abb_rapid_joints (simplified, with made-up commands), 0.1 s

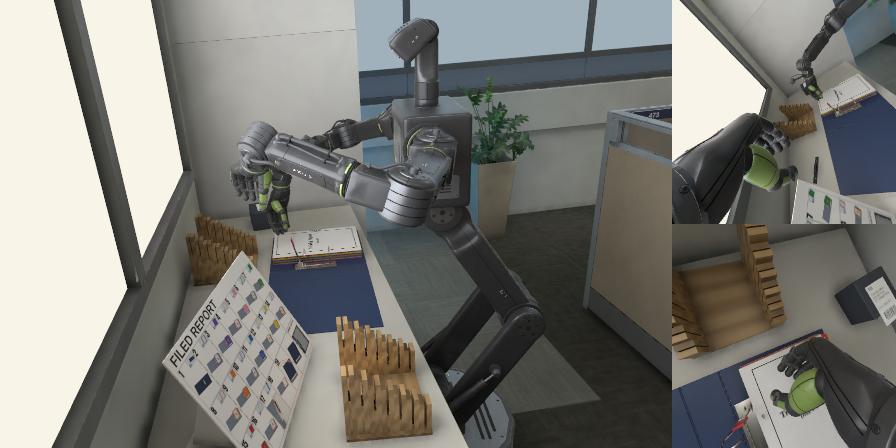R joints 64 52 -77 97 67 -79 98, 474 -235 105, -25 47 -84, 56 -64 -53, 29, tips 15 25 124, 21 68 125, 4 69 126, -12 69 122, -27 71 109. L joints 96 75 -78 99 130 -70 -45, 442 273 392, 9 -23 -97, -34 91 -25, 29, tips 15 -25 124, 21 -69 125, 4 -69 125, -12 -70 122, -27 -72 109. Torso joints 443. Base. Camera 244 1375 775, 3 -92 -38, -100 0 -7
T_ROB_R: MoveAbsJ [63.7,52.2,-77.3,97.3,67.3,-78.7,98.0], v10, fine, tool0;
T_ROB_R: g_MoveTo 28.7;
T_ROB_R: Set_thumb [14.6,24.9,124.1];
T_ROB_R: Set_index [21.3,68.4,125.4];
T_ROB_R: Set_middle [4.0,68.7,125.7];
T_ROB_R: Set_ring [-12.3,69.1,121.6];
T_ROB_R: Set_little [-27.3,71.3,109.3];
T_ROB_L: MoveAbsJ [96.3,74.8,-78.1,99.4,130.2,-69.6,-45.3], v10, fine, tool0;
T_ROB_L: g_MoveTo 29.3;
T_ROB_L: Set_thumb [14.8,-24.7,124.5];
T_ROB_L: Set_index [21.0,-69.0,125.4];
T_ROB_L: Set_middle [4.1,-69.1,125.2];
T_ROB_L: Set_ring [-12.4,-69.6,121.7];
T_ROB_L: Set_little [-27.3,-71.6,109.3];
Set_torso [442.6];
Set_base [0.0,0.0,0.0];

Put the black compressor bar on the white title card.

T_ROB_R: MoveAbsJ [68.3,40.8,-82.2,93.3,59.1,-83.7,102.1], v500, fine, tool0;
T_ROB_R: g_MoveTo 29.4;
T_ROB_R: Set_thumb [14.7,24.7,124.9];
T_ROB_R: Set_ring [-12.2,69.9,121.5];
T_ROB_R: Set_little [-27.3,71.5,109.3];
T_ROB_L: MoveAbsJ [96.4,74.9,-78.0,99.5,130.2,-69.6,-45.3], v10, fine, tool0;
T_ROB_L: g_MoveTo 28.9;
T_ROB_L: Set_thumb [14.8,-24.8,124.5];
T_ROB_L: Set_index [20.9,-68.1,125.6];
T_ROB_L: Set_middle [4.1,-69.4,125.2];
T_ROB_L: Set_ring [-12.4,-70.3,121.7];
T_ROB_L: Set_little [-27.2,-71.4,109.3];
Set_base [0.0,-0.1,0.0];
